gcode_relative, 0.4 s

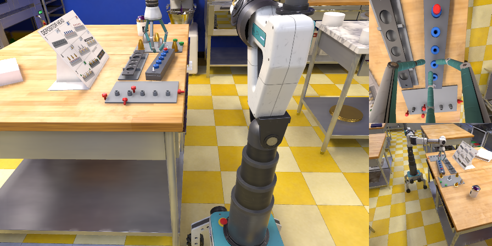R 380 -646 1008, 0 -1 -100, -76 65 0, 34, tips 0 -23 199, 20 12 200, -20 12 200. Base. Camera 280 666 1438, -2 -83 -56, -100 4 -2

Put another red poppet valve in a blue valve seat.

G91 G1 X28.3 Y90.6 Z0.5 A-0.3 B0.1 C10.4 S34.2
